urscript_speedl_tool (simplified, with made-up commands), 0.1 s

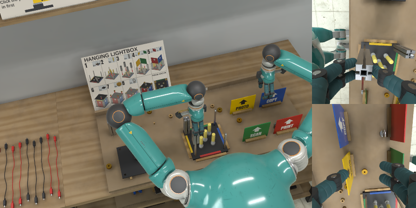R 385 1330 1132, 0 100 0, 19 0 -98, 50, tips 0 -34 146, 12 33 147, -12 33 147. L 64 1299 922, -1 100 -1, -23 1 97, 21, tips 0 19 145, 12 -19 146, -12 -19 146. Base. Camera 1549, -6 77 63, 100 8 0

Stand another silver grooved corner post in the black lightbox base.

right: speedl(in_tool([0.000, 0.000, 0.000, 0.00, 0.00, 0.00]), a=5)
right: rq_move(153)
right: set_thumb([0.000, 0.000, 0.000])
right: set_index([0.000, 0.000, 0.000])
right: set_middle([0.000, 0.000, 0.000])
left: speedl(in_tool([0.001, 0.005, 0.040, 0.00, 0.00, 0.00]), a=5)
left: rq_move(243)
left: set_thumb([0.000, 0.000, 0.000])
left: set_index([0.000, 0.000, 0.000])
left: set_middle([0.000, 0.000, 0.000])
set_base([0.000, 0.000, 0.00])
